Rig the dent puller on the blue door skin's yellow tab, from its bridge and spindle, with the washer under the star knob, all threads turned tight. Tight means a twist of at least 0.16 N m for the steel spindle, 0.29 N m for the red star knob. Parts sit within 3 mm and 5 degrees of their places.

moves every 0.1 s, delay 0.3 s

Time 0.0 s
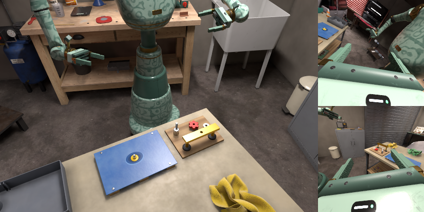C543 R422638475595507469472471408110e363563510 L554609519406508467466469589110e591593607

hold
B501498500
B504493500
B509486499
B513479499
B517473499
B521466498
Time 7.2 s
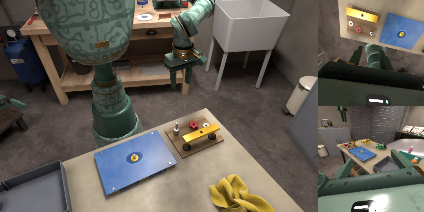C543 R362639385594507466470471409110e304565422 L518623405500600500410500456048e542568473

R500525500e502525500 L500526500e502519499
R500523500e501523500 L500524501e502519499
R500521500e500521499 L500521500500500501500e502518498
R500521501e500520499 L500520500e503518498
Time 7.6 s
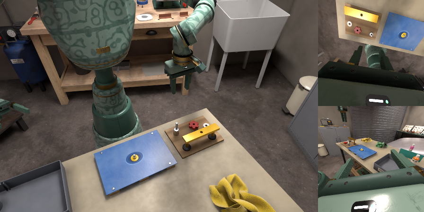C543 R362648385594507466470471409110e305574422 L518631405500600500410500456048e544574473

R501521500e500520499 L500521500e503519498
R501521500e500521499 L500522501e503520498
R500522500e500521498 L500522500e503521498
R499524501e501523498 L500523500e503522498
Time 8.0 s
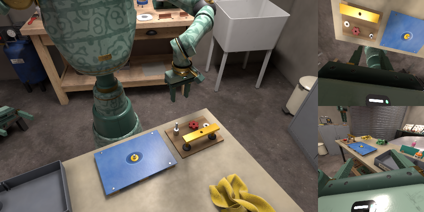C543 R362657385594507466469471409110e305584422 L518641405500600500410500456048e545582472

R500523500e501522498 L500523500e503522498
R500522501e500521498 L500522501e503521498
R500521500e500520498 L500521501e503520498
R500521500e501521498 L500522500e503520498
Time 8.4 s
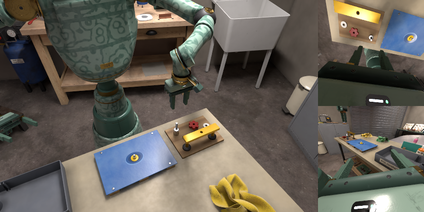C543 R362667385594507466469471409110e305593421 L517651405500600500410500456048e546591472

R500520500e501520498 L500520500e503519497
R500520501e500519498 L500519500e503519498
R500520500e500519498 L500519501e504519498
R500520500e501520497 L500521501e504520498
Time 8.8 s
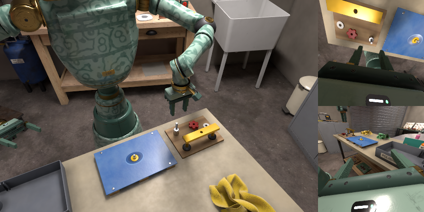C543 R362676385594507466469471409110e305602420 L517660405499600500410500456048e547600471

R500518500e500518497 L500519500e504519497
R500514500e499514496 L500514500e505516497
R500509500e499509497 L500507501e504510498
R500503500 Le502503499
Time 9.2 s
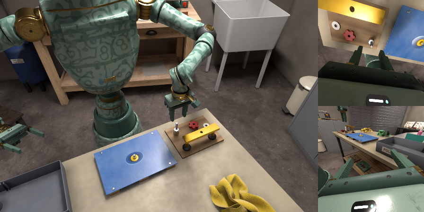C543 R362685385594507466469471409110e306610419 L517669405500600500410500456048e549608470

hold
R500500501
hold
L500501500
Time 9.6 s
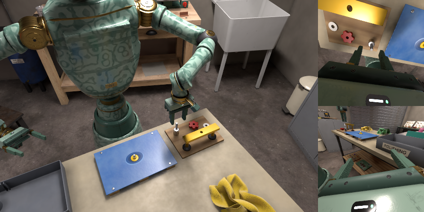C543 R362688385594507466469471409110e305612418 L518671405500600500410500456048e550610470

L500502500
L499509501
L498518501
L498528501500500499500
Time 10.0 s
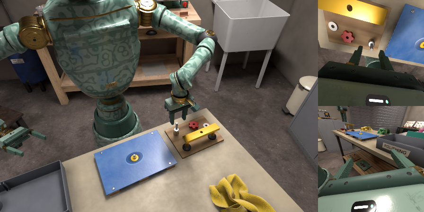C543 R362688385594507466469471409110e305612418 L518671405499600500410500456048e550610470

L498534501
L499533501
L500527501499500500500
L500521501
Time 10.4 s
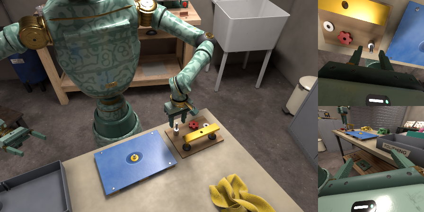C543 R362688385594507466469471409110e305612418 L517682406500600500410500456048e548616469

L500515501
L500508500
hold
hold
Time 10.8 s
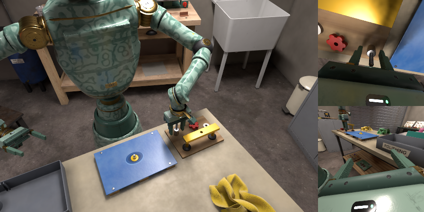C543 R362688385594507466469471409110e305612418 L517692406500600500410500456048e546621470

L500500501500500500460
L500500500500500500460
L500500500500500500469
hold
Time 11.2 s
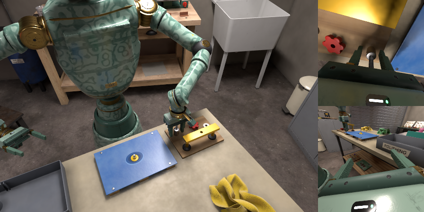C543 R362688385594507466469471409110e305612418 L517692406500600500410500456046e546621470

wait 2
L499490499
L495480497
L483477488500498500500
L469480478500496500500
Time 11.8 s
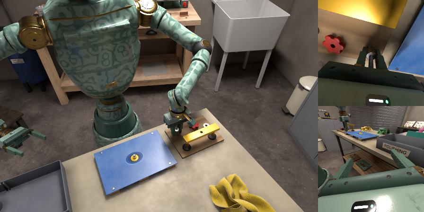C543 R362688385594507466469471409110e305612418 L517692406500600500410500456024e546621470

L461483471500495500500
L458486469500495500500
L458488469500494500500
L457490469499494500500
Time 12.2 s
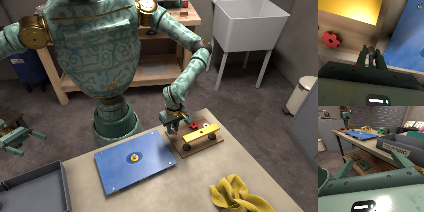C543 R362688385594507466469471409110e305612418 L506683397500600500413500452024e541618460

L457491469499494500500
L457493470499495500500
L459496471499495500500
L463499473499496500500e459494476
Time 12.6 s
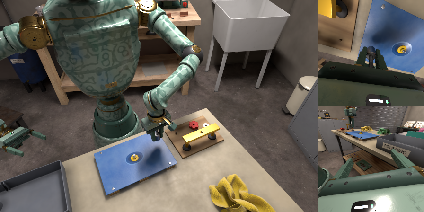C543 R362688385594507466469471409110e305612418 L490679386500600500416500445024e527617444

L474504481499497500500e468496484
L485508489499498500500e480501492
L495506495
L499502499
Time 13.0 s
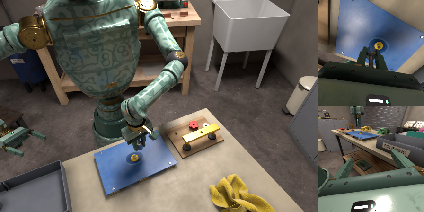C543 R362688385594507466469471409110e305612418 L474679374500600500420500440024e510615434

hold
hold
L500501501
L500503501
